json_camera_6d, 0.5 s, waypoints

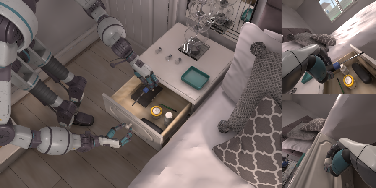R -82 193 1653, 66 -63 41, 75 62 -24, 22, tips 22 37 153, 34 80 154, 9 77 154. L 45 -50 1585, 34 65 68, -73 -28 62, 25, tips 22 -33 153, 33 -77 154, 10 -80 154. Base. Camera 2018, -3 -57 -82
{"right": {"position": [-0.082, 0.193, 1.653], "rotation": [0.106, -0.465, -0.879, 0.745, 0.622, -0.239], "gripper": 0.022, "thumb": [0.022, 0.037, 0.153], "index": [0.034, 0.080, 0.154], "middle": [0.009, 0.077, 0.154]}, "left": {"position": [0.045, -0.050, 1.585], "rotation": [-0.596, 0.709, -0.377, -0.729, -0.281, 0.625], "gripper": 0.025, "thumb": [0.022, -0.033, 0.153], "index": [0.033, -0.077, 0.154], "middle": [0.010, -0.080, 0.154]}, "base": [0.000, 0.000, 0.000]}

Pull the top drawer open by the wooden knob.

{"right": {"position": [-0.086, 0.196, 1.651], "rotation": [0.106, -0.465, -0.879, 0.746, 0.622, -0.239], "gripper": 0.007, "thumb": [0.026, 0.073, 0.138], "index": [0.031, 0.062, 0.148], "middle": [0.008, 0.061, 0.147]}, "left": {"position": [0.042, -0.034, 1.594], "rotation": [-0.614, 0.697, -0.372, -0.713, -0.286, 0.640], "gripper": 0.010, "thumb": [0.026, -0.071, 0.139], "index": [0.031, -0.060, 0.148], "middle": [0.008, -0.063, 0.147]}, "base": [0.000, 0.000, 0.000]}
